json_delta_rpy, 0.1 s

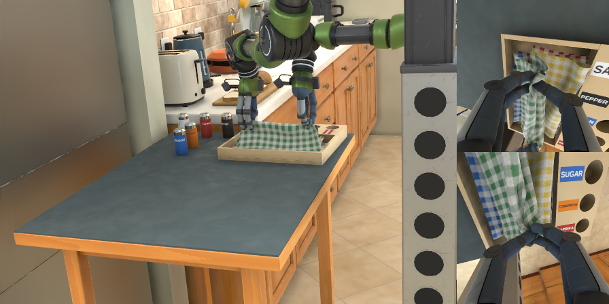R 229 -213 94, -1 -20 -98, -5 -98 20, 0, tips 0 -5 143, 12 6 145, -12 7 145. L 405 -206 82, 2 28 -96, -5 -96 -28, 0, tips 0 7 143, 12 -7 145, -12 -6 145. Base. Camera -188 1393 525, 37 -88 -29, -93 -36 -9

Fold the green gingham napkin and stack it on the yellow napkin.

{"right": {"position": {"x": -0.8, "y": -5.1, "z": -5.0}, "rotation": {"roll": -0.9, "pitch": 0.1, "yaw": 0.0}}, "left": {"position": {"x": 0.6, "y": -3.1, "z": -3.8}}}
